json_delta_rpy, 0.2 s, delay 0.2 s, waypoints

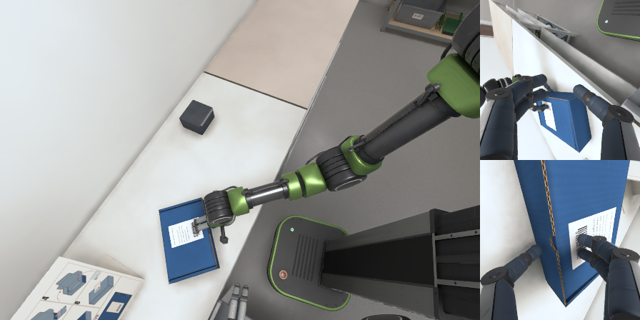R 543 65 67, 51 31 -80, 68 42 60, 51, tips 0 -36 146, 12 33 147, -12 33 147. L 358 224 171, 8 -75 -65, -9 65 -76, 37, tips 0 28 145, 12 -27 147, -12 -27 146. Base. Camera 355 138 903, 16 -39 -91, -96 -29 -4

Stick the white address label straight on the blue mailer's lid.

{"right": {"position": {"x": -13.1, "y": -8.4, "z": 42.1}, "rotation": {"roll": -0.3, "pitch": 0.6, "yaw": 0.0}, "thumb": {"thumb_x": 0.0, "thumb_y": -0.4, "thumb_z": -0.1}, "index": {"index_x": 0.0, "index_y": 1.0, "index_z": 0.4}, "middle": {"middle_x": 0.0, "middle_y": 0.3, "middle_z": 0.3}}, "left": {"position": {"x": 0.4, "y": -0.4, "z": -0.2}, "grip": 0.29, "thumb": {"thumb_x": 0.0, "thumb_y": 0.4, "thumb_z": 0.5}, "index": {"index_x": 0.0, "index_y": -0.7, "index_z": 0.0}, "middle": {"middle_x": 0.0, "middle_y": -0.1, "middle_z": -0.1}}, "base": {"forward": -0.1, "left": 0.1, "turn_left": 0.0}}
